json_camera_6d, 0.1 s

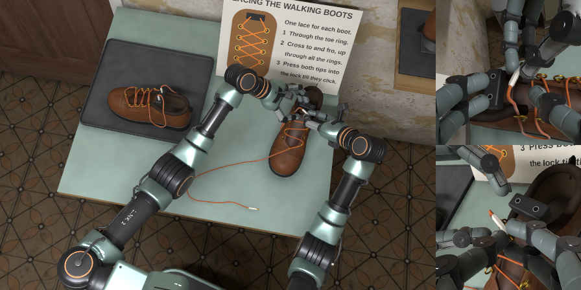R 269 -82 1340, -48 -38 79, 87 -10 48, 0, tips 0 -8 146, 12 6 146, -12 2 145. L 239 -111 1343, 76 28 59, -35 94 1, 36, tips 0 27 145, 12 -26 147, -12 -26 146. Base. Camera 2144, 1 -36 -93
{"right": {"position": [0.269, -0.082, 1.340], "rotation": [0.108, -0.920, -0.378, 0.870, -0.096, 0.484], "gripper": 0.000, "thumb": [0.000, -0.008, 0.146], "index": [0.012, 0.006, 0.146], "middle": [-0.012, 0.002, 0.145]}, "left": {"position": [0.239, -0.111, 1.343], "rotation": [0.548, 0.210, -0.810, -0.351, 0.936, 0.006], "gripper": 0.036, "thumb": [0.000, 0.027, 0.145], "index": [0.012, -0.026, 0.147], "middle": [-0.012, -0.026, 0.146]}, "base": [0.000, 0.000, 0.000]}

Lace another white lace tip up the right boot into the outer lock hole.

{"right": {"position": [0.269, -0.082, 1.340], "rotation": [0.107, -0.920, -0.377, 0.870, -0.097, 0.483], "gripper": 0.000, "thumb": [0.000, -0.003, 0.143], "index": [0.012, -0.001, 0.143], "middle": [-0.012, 0.001, 0.145]}, "left": {"position": [0.241, -0.110, 1.344], "rotation": [0.548, 0.210, -0.810, -0.350, 0.937, 0.006], "gripper": 0.036, "thumb": [0.000, 0.028, 0.145], "index": [0.012, -0.026, 0.147], "middle": [-0.012, -0.026, 0.146]}, "base": [0.000, 0.000, 0.000]}
